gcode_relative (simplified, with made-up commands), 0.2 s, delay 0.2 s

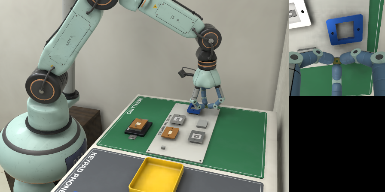R 484 162 39, 2 0 -100, 65 76 1, 13, tips 0 -14 132, 13 7 132, -13 7 133. Camera 622 -768 552, -33 83 -45, 94 34 -5

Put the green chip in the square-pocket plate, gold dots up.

G91 G1 X-35.0 Y-23.9 Z-0.1 A-0.4 B-0.1 C1.4 S0.0
